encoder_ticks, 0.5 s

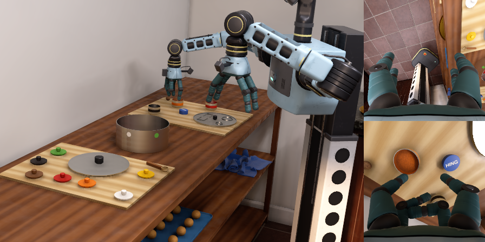R joints 75 93 -90 78 95 -76 -113, 361 -617 856, 0 1 -100, -12 99 1, 61, tips 19 -39 131, 19 38 131, -19 -19 83, -19 6 118. L joints 124 73 -97 107 -72 112 -15, 401 347 1108, -1 0 -100, 63 -78 0, 112, tips 19 66 131, 19 -66 131, -19 -66 131, -19 66 131. Torso joints 663. Base. Camera 899 1820 1536, -22 -93 -30, -97 21 6
2902,3107,1030,2933,3124,1180,762,61,19,-39,131,19,38,131,-19,-19,83,-19,6,118,3465,2884,942,3262,1226,3321,1876,112,19,66,131,19,-66,131,-19,-66,131,-19,66,131,663,0,0,2048

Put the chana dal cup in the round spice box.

2885,3110,1024,2855,3146,1199,553,61,19,-38,130,19,38,131,-19,-21,86,-19,10,115,3464,2883,942,3262,1226,3321,1876,112,19,66,131,19,-66,131,-19,-66,131,-19,66,131,663,0,0,2048
